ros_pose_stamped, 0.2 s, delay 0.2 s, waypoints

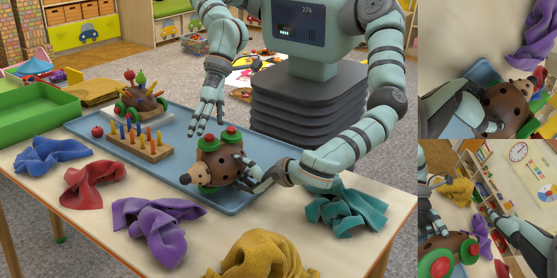R 648 103 194, 4 -8 -100, 95 31 2, 26, tips 53 83 64, 22 119 83, 4 125 89. L 626 156 87, 10 -98 19, -2 19 98, 34, tips 14 -7 104, 14 -69 105, 6 -38 53. Base. Camera 1278 658 609, -66 -58 -47, -66 75 -1
right_pose: {position: {x: 0.6483, y: 0.1030, z: 0.1936}, orientation: {x: 0.588, y: 0.808, z: -0.018, w: 0.039}}
right_gripper: {position: 0.0258}
right_thumb: {thumb_x: 0.0526, thumb_y: 0.0834, thumb_z: 0.0641}
right_index: {index_x: 0.0221, index_y: 0.1186, index_z: 0.0833}
right_middle: {middle_x: 0.0037, middle_y: 0.1250, middle_z: 0.0893}
left_pose: {position: {x: 0.6260, y: 0.1559, z: 0.0873}, orientation: {x: 0.634, y: 0.035, z: 0.040, w: 0.772}}
left_gripper: {position: 0.0337}
left_thumb: {thumb_x: 0.0135, thumb_y: -0.0072, thumb_z: 0.1044}
left_index: {index_x: 0.0138, index_y: -0.0694, index_z: 0.1049}
left_middle: {middle_x: 0.0056, middle_y: -0.0376, middle_z: 0.0530}
base: {forward: 0.0000, left: 0.0000, turn_left: 0.000}

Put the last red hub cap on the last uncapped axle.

right_pose: {position: {x: 0.6479, y: 0.1026, z: 0.1931}, orientation: {x: 0.588, y: 0.808, z: -0.012, w: 0.036}}
right_gripper: {position: 0.0000}
right_thumb: {thumb_x: 0.0353, thumb_y: 0.0553, thumb_z: 0.0745}
right_index: {index_x: 0.0146, index_y: 0.0480, index_z: 0.1068}
right_middle: {middle_x: 0.0046, middle_y: 0.0403, middle_z: 0.0814}
left_pose: {position: {x: 0.6259, y: 0.1562, z: 0.0878}, orientation: {x: 0.634, y: 0.035, z: 0.040, w: 0.771}}
left_gripper: {position: 0.0185}
left_thumb: {thumb_x: 0.0131, thumb_y: -0.0361, thumb_z: 0.0984}
left_index: {index_x: 0.0157, index_y: -0.0449, index_z: 0.1015}
left_middle: {middle_x: 0.0056, middle_y: -0.0377, middle_z: 0.0529}
base: {forward: -0.0001, left: -0.0002, turn_left: 0.000}
